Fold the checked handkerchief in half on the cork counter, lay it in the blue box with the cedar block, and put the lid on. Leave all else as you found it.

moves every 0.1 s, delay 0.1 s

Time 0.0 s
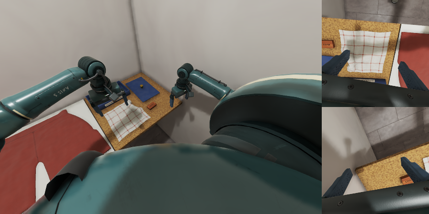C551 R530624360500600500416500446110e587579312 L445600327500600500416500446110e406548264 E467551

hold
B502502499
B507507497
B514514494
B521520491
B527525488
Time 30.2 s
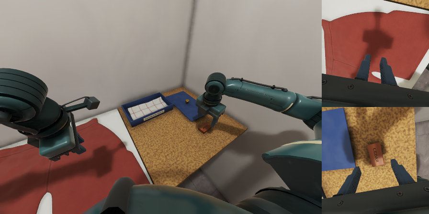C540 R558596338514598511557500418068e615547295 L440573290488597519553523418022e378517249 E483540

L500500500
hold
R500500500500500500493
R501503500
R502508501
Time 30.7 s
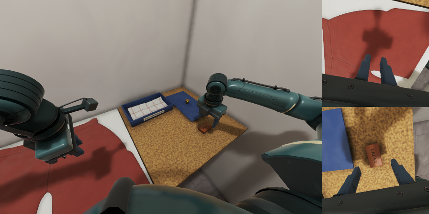C540 R558597338514598510557500418062e616547294 L440573289488598519553522418022e378517249 E483540

R503514502
R503519502
R504523502
R504524503
R504521503
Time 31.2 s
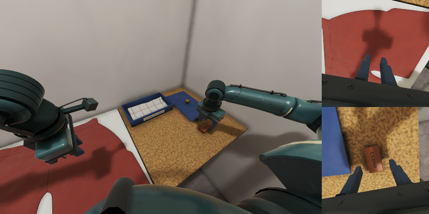C540 R560605339514598510557500418061e616549293 L440573289488598519553522418022e378517249 E483540

R503517502
R501512501
R500507501
hold
R501501500
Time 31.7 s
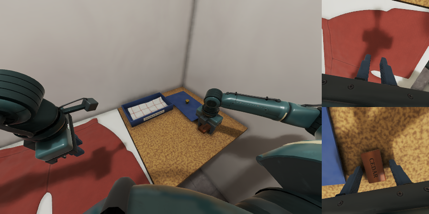C540 R561613340514598510557500418061e616551293 L440573289488598519553522418022e378517249 E483540

R501500500500500500469
hold
hold
hold
hold
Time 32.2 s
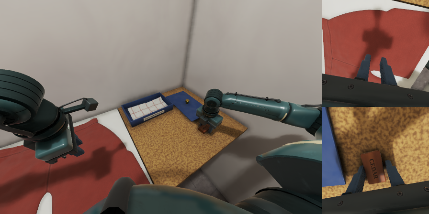C540 R561614340514598510557500418040e616551293 L440573289488598519553522418022e378517249 E483540

hold
hold
R499500500500500500492
hold
R500500500
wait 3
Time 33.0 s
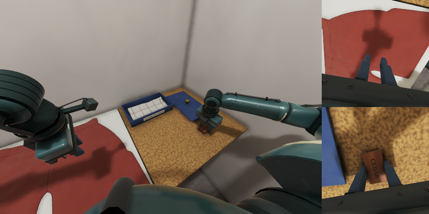C540 R561614340514598510557500418038e616551293 L440573289488598519553522418022e378517249 E483540

R500494500
R498487501
R492480503500497500500
R485477507500493500500
R475476512500489500500
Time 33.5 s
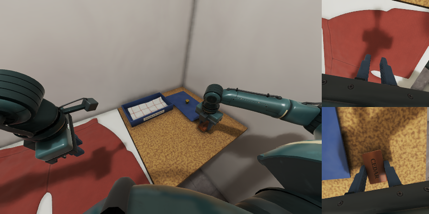C540 R558606341514598511561500421038e614550295 L440573289488598519553522418022e378517249 E483540

R466478517500486500500
R459481520500483500500
R455484522500481500500
R453486523500480500500
R453488523500480500500
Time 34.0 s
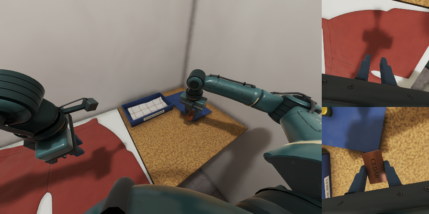C540 R536596352510599514583499445038e597552311 L440573289488598519553522418022e378517249 E483540

R453491523501480501500e461495523
R453494522501481501500
R452496522500481501500
R451498522500481500500
R450499522501482500500
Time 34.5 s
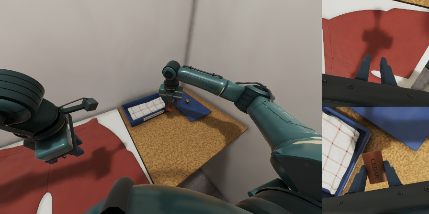C540 R512592363505599516597499475038e579551320 L440573289488598519553522418022e378517249 E483540

R451501522501483501500
R453504522501483501500
R456508521500484501500
R464516518500488501500
R473524515501491500500
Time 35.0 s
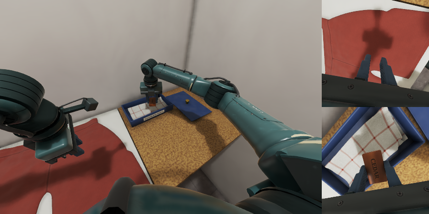C540 R487594375499599517600500506038e552549324 L440573289488598519553522418022e378517249 E483540

R484529511501495500500
R492530508
R498526504
R500518502
R500511501
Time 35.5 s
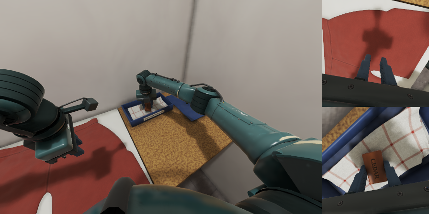C540 R480609380498598517599500512038e540554322 L440573289488598519553522418022e378517249 E483540

R500506500
R500502500
hold
hold
R500500500500500500515
hold
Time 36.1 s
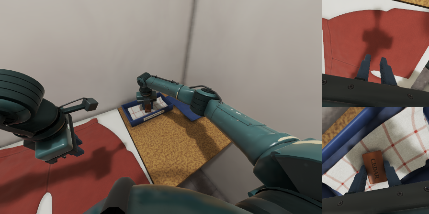C540 R480611380498598518599500512038e539555322 L440573289488598519553522418022e378517249 E483540

hold
hold
R500497499
R500491498
R502481497
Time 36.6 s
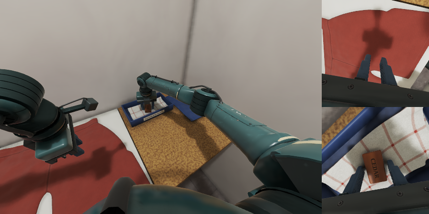C540 R480610379498598518599499512053e540554322 L440573289488598519553522418022e378517249 E483540

R503471496500501500500
R509467497500506500500e512483505
R518467499500513500500
R530474503499521500503
R540483507499528500500
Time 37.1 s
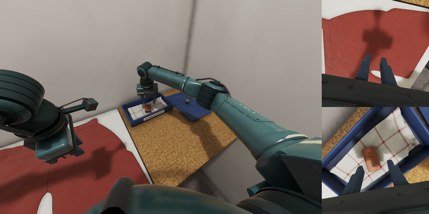C540 R485596378500598518600500503053e546548324 L440573289488598519553522418022e378517249 E483540

R546490510500534500500
R550494512500537500500
R552496513500538500500
R553497513500537499500
R553499513500534499500
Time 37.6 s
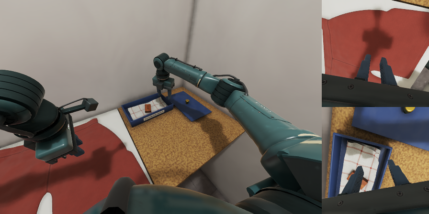C540 R510590383509598515582501443056e559547324 L440573289488598519553522418022e378517249 E483540

R552502513500529500500
R548504511500523500500e519498498
R543506510500518500500e517496498
R534505508500512500500e512500498
R523504506500507500500e508500498
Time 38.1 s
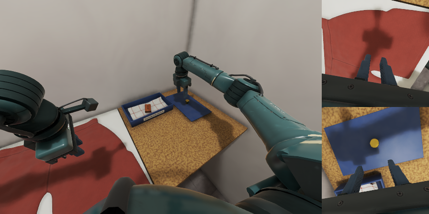C540 R537591390515599508544501410056e570546323 L440573289488598519553522418022e378517249 E483540

R512503503500503500500e504501499
hold
R501500500
R500500500500500499500
hold
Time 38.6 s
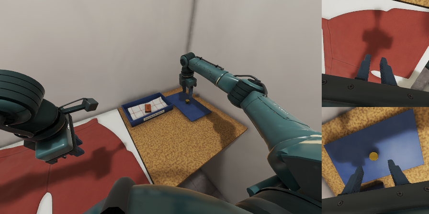C540 R543592391515599507538501407056e572546323 L440573289488598519553522418022e378517249 E483540

hold
R501504501500500500494
R502509501
R503516502
R505521503
